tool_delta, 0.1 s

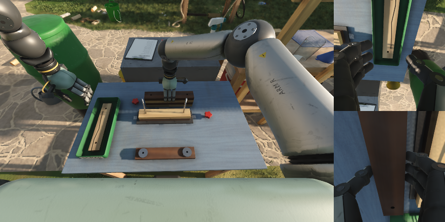R 15 571 501, 0 100 0, 2 0 -100, 53, tips 0 -37 145, 23 34 147, 0 34 147, -23 34 147. L -374 403 333, 0 100 0, -100 0 -3, 60, tips 0 40 145, 23 -38 147, 0 -38 147, -23 -37 147. Base. Head 0 56. Camera 657, 0 83 56, 100 0 0

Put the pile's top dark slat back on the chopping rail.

R500500501500500500483t500524494i500488498m500487498r500488498 L500500500500500500501t500500500i500500500m500500500r500500500 B500500500
